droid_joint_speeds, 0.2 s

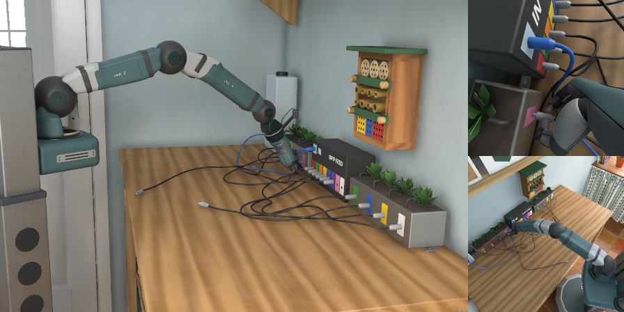R joints 20 66 59 26 130, 800 -247 36, 84 19 -51, -35 -53 -77, 0, tips 17 36 106, 18 58 109, 7 45 62. Torso joints 649. Base. Camera -629 -1430 479, 67 71 -22, 73 -69 2

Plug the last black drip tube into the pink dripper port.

[0.00, 0.11, -0.26, 0.15, 0.00, 1.00, 0.000, 0.000, 0.000, 0.000, 0.000, 0.000, 0.000, 0.000, 0.000, 0.000, 0.000, 0.000, 0.00]
